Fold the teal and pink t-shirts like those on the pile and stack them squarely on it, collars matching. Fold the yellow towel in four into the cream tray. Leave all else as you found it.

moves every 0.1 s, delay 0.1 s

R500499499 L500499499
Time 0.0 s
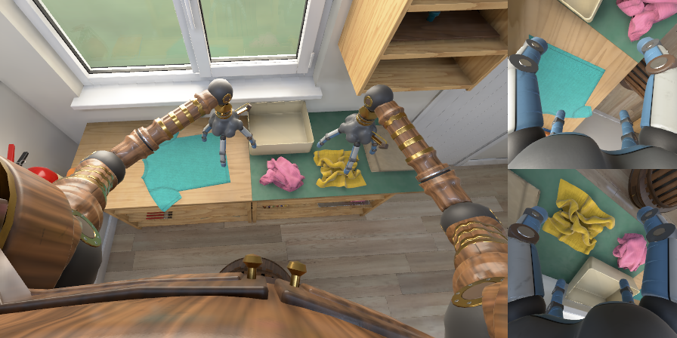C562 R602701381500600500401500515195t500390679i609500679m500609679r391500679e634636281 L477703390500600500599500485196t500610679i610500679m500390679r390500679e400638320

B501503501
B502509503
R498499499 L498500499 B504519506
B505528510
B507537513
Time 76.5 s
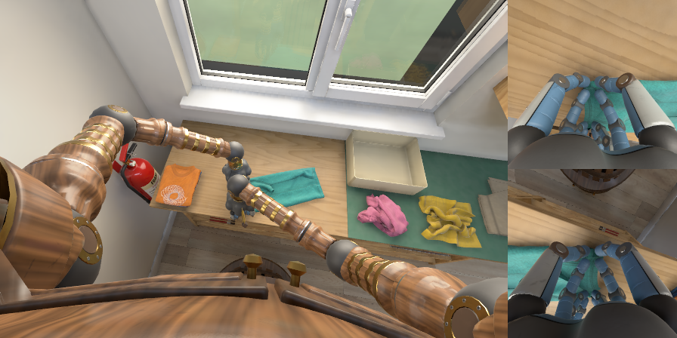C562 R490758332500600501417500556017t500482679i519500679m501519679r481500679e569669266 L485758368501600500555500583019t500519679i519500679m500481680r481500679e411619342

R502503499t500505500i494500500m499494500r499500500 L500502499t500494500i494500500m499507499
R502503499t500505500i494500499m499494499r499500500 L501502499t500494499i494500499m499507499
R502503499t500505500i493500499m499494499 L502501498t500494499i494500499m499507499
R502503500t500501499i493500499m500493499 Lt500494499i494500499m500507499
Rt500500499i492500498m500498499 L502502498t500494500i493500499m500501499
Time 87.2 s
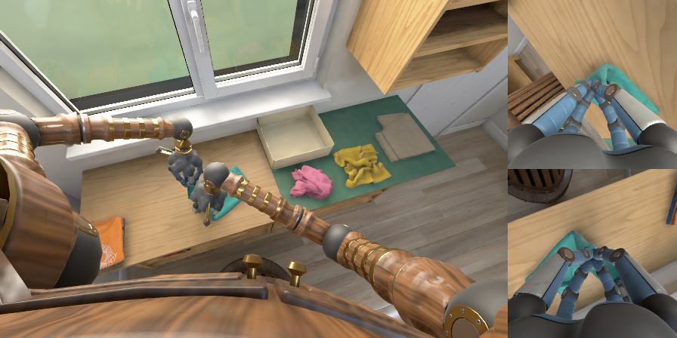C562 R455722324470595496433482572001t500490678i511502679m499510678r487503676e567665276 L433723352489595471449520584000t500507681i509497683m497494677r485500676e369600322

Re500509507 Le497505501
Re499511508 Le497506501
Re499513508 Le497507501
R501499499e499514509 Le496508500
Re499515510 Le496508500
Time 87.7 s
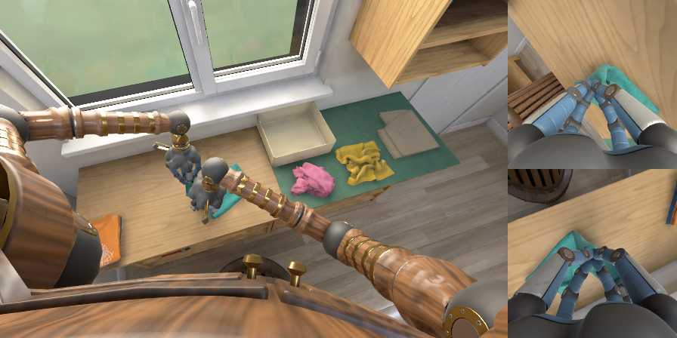C562 R455714324470595496433482572001t500490678i511502679m499510678r487503676e567664279 L433714352489595471449520584000t500507681i509497683m497494677r485500676e366594322

Re499516510 Le496509501
Re499516511 Le496509501
Re499515512 Le496509500
Re498515512 Le497509500
Re498515511 L501499499e497509501
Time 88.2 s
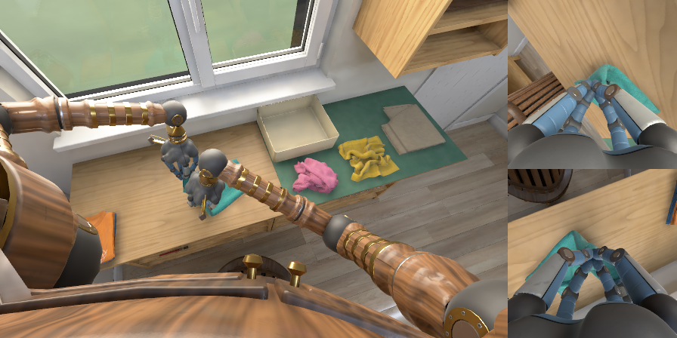C562 R455703324470595496433482572001t500490678i511502679m499510678r487503676e567662282 L433704352489595471449520584000t500507681i509497683m497494677r485500676e364588322

Re498514511 Le497509500
Re498512510 Le498508500
R501500499e498510509 Le498507500
Re498508508 Le499507501
Re498506507 L501500499e499505501
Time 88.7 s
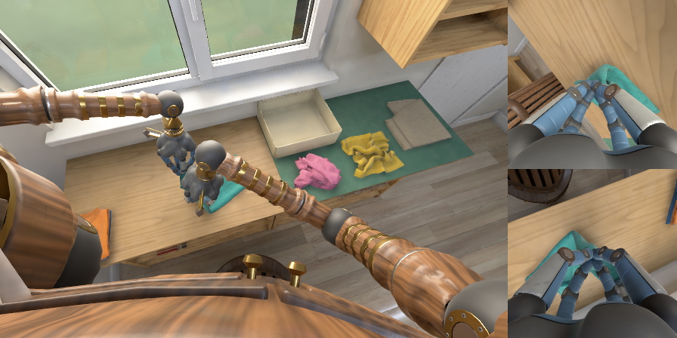C562 R455694324470595496433482572001t500490678i511502679m499510678r487503676e567660286 L433694352489595471449520584000t500507681i509497683m497494677r485500676e362582321

R501500499 Le500504501
hold
hold
hold
L501500498
hold
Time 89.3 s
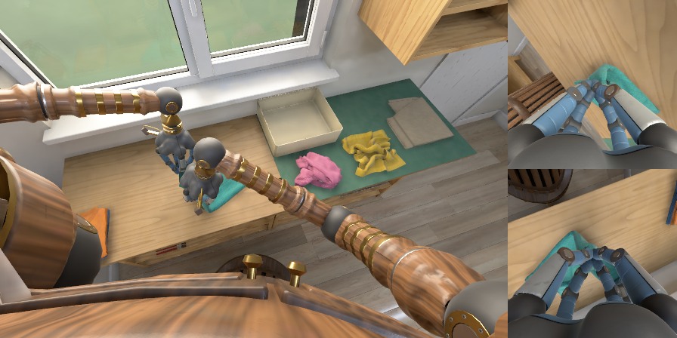C562 R455692324470595496433482572001t500490678i511502679m499510678r487503676e566660288 L433692352489595471449520584000t500507681i509497683m497494677r485500676e361581321

hold
R507496502499502501500 L508496505500498502500
R512493506498504501500 L514492512501495503500
R516494510497505502500 L518492514500494504500
R518496511496506502500 L518495513499493505500
R520498514495507502500 L520497514500492505500
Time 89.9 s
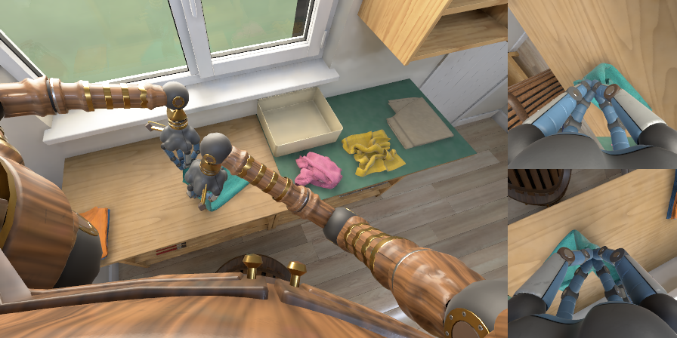C562 R460690327467594495438483577001t500490678i511502679m499510678r487503676e569661285 L439690357487594470442517580000t500507681i509497683m497494677r485500676e368581329

R522498516494508502500 L522498515500491506500
R523500516494509502500 L523499516499491507500
R524502517494510502500 L524501517499491507500
R524504516494509502500 L524503516500491506500e531505523
R524505516494509502500 L523505516501492506500
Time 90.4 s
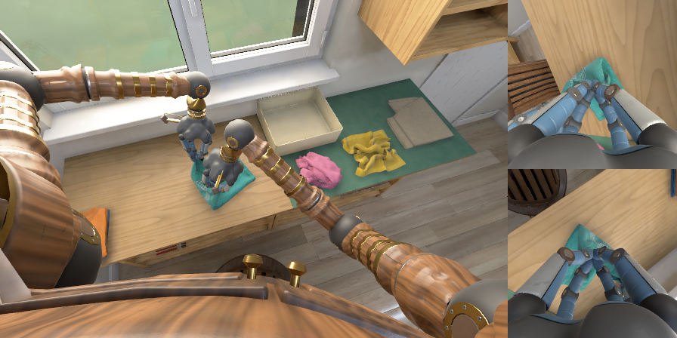C562 R471690337462592490453490587001t500490678i510502679m499510678r487503676e573663281 L451690366481592465428511568000t500507681i509497683m497494677r485500676e383584342

R523506515494509502500 L522507516500492507500
R522508515494509501500 L522508515500491507500
R521511515494509501500 L521510514501491507500
R520512514493508501500 L521512514501492507500
R520513514493509502500 L520513513501492507500
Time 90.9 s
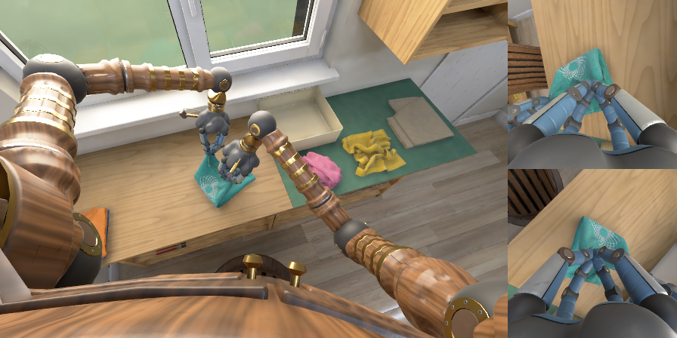C562 R483694345457589485468500595001t500490678i510502679m499510678r487503676e576664278 L462694375475589462417501555000t500507681i509497683m497494677r485500676e401589351

R520514513494509502500e508498501 L519514513501491507500e538510512
R519516512494509501500e507498502 L518516512501492507500
R518517512493508501500 L517517511501492507500
R516519511493508501500 L516519510501492507500
R514519510493509501500 L515519510502492507500
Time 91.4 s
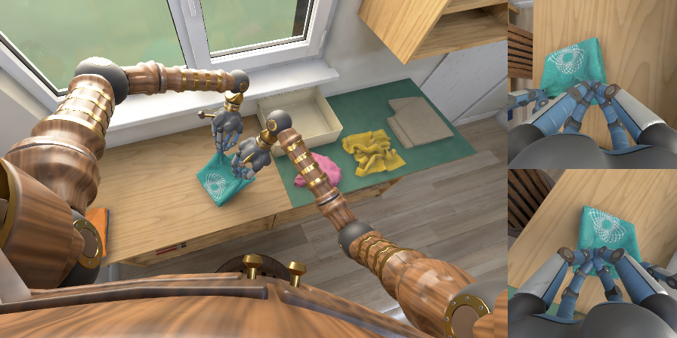C562 R492702352452586481482512598001t500490678i510502679m499510678r487503676e578664278 L471702381470586458410490542000t500507681i509497683m497494677r485500676e417594355

R513518508494508501500 L513518508502493507500
R511517506494507501500 L510517506502494507500
R510517506494507501500 L509516505502494506500
R508517505495506500500 L509516505502494506500
R507514504496505500500 L507514504501495505500
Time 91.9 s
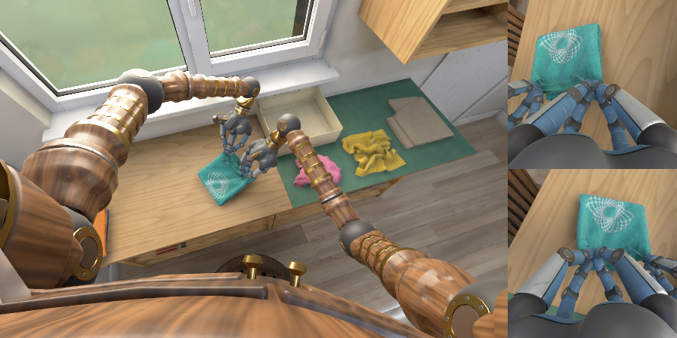C562 R498713357447582477496524597001t500490678i510502679m500510678r488503676e579664278 L477713386465582454407477529000t500507681i509497683m497494677r485500676e435603356

R505511503496504500500 L505512502501496504500
R504509501497504500500 L503509502502497503500e524507499
R502507500498503500500 L503506500501498502500
R501503499 L501501500501499501500
L500500498
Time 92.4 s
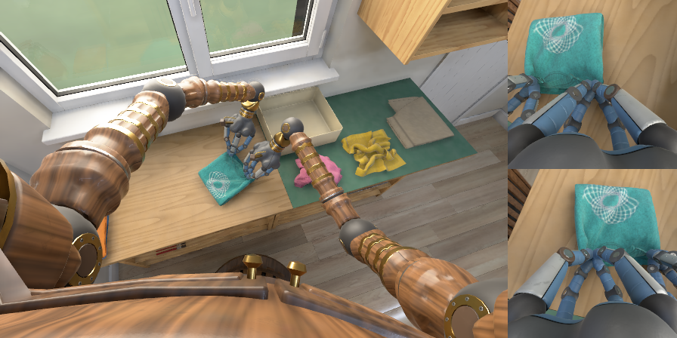C562 R500719359445580476504531595001t500490678i510501679m500510678r488503676e579663279 L479719388463580452407470522000t500507681i509497683m497494677r485501676e447607354

hold
hold
hold
hold
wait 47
R502500500 L502499501
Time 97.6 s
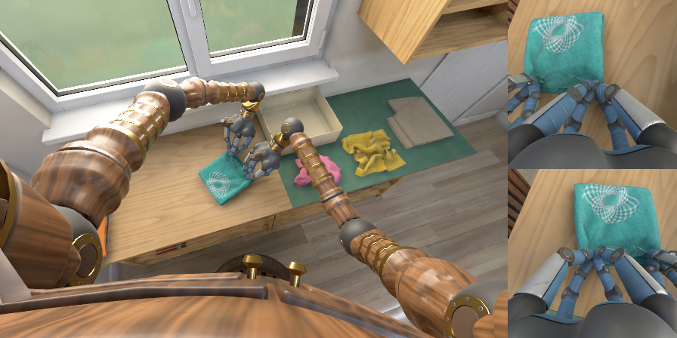C562 R500719359445580476504531595001t500490678i510501679m500510678r488503676e579663279 L479719388463580453407470521000t500507681i509497683m497494677r485501676e447607354

R504501501 L503500502
R506501502 L504501502
R505500501 L504500502
R504500500 L503499501
R503500500 L501500501
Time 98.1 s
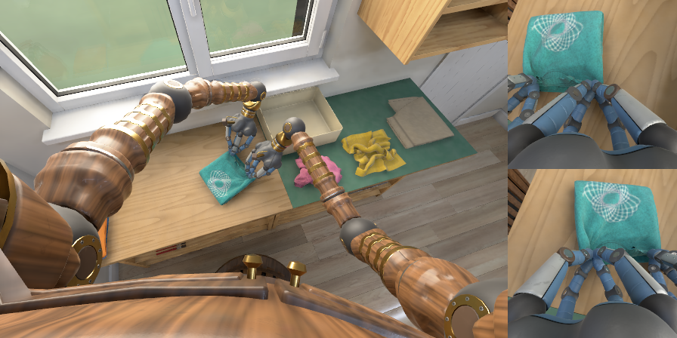C562 R502720360445580476504531595001t500490678i510501679m500510678r488503676e579663279 L481720390463580453407470521000t500507681i509497683m497494677r485501676e451608354

hold
L501499498
hold
hold
hold
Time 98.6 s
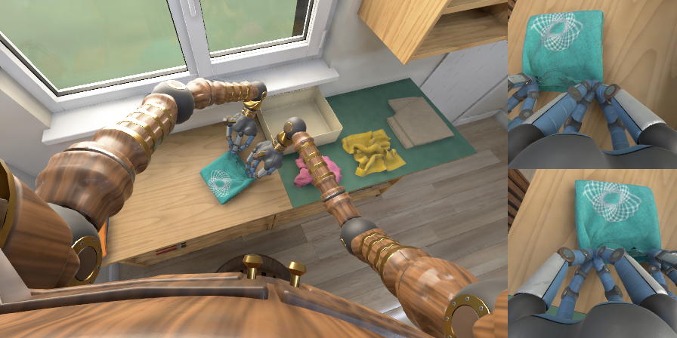C562 R503720360445580476504531595001t500490678i510501679m500510678r488503676e579663280 L481720391463580453407470521000t500507681i509497683m497494677r485501676e452609354

Ri465499472r528497479 Lt500470479i455503467m503532475
Rt500515488i476499481m500476482r519497486 Lt500481487i471503481m503520484r522499486
Rt500497496i499499494m500499494r500497497 Lt500502495i495503491m503497497r503499497
Rt500484500i515499500m500516500r486497503 Lt500518498i513503497m503480502r489499502
Rt500483502i518499502m500519503r484497505 Lt500519500i519502499m502479504r486499503
Rt500486503i516500503m501517504r486499504 Lt500516501i516501500r488499503
Rt500495501i507500502m500507502r494500502 Lt500506500i509500500r495500502
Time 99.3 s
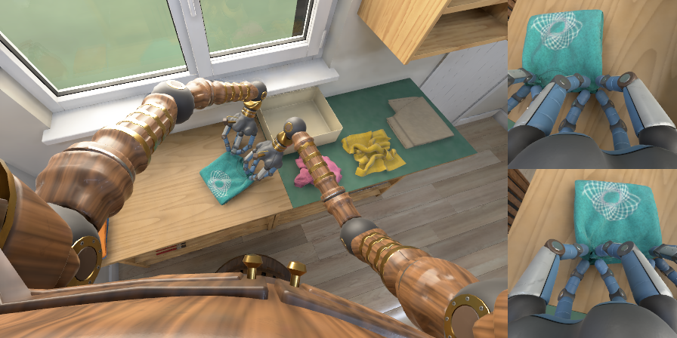C562 R503720360445580476504531595034t500472679i526500678m500526679r473500679e579663280 L481720390463580453407470521032t500526680i525500680m500475679r473500678e452609354

Rt500499500i502500500r499500500
Rt500501500 Li501500499
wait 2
L500498499
R501498500
R502498500 L501498499
R502498500 L502497500
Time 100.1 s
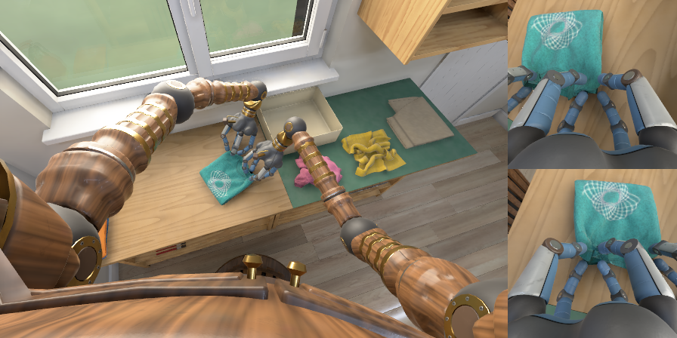C562 R503720361445580476504531595037t500472679i528500678m500528679r472500679e580663280 L481720391463580453407470521035t500528679i528500679m500473679r472500679e452608354

R502498500 L503497500
R503497501 L503497500
R503497501 L503497501
R504497502 L503496502
R505495502501500498500 L503494502502500498500
